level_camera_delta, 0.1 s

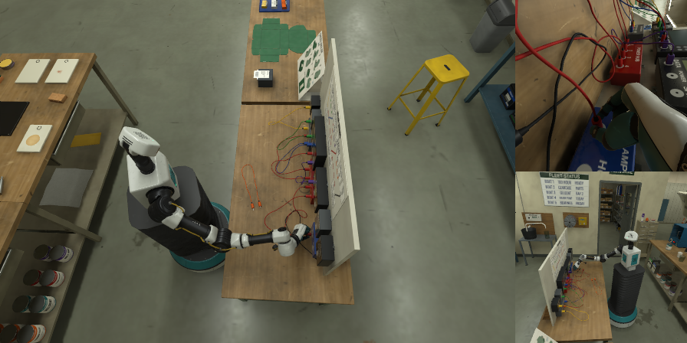R 201 1504 401, 71 71 -1, 2 0 100, 2, tips 17 35 124, 16 60 125, 7 45 63, -10 42 56, -22 41 51. Base. Camera 1562, -4 88 47, 100 5 0

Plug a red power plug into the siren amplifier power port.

R508499498500501499498t503533484i507466482m500500500r499500501l500500500
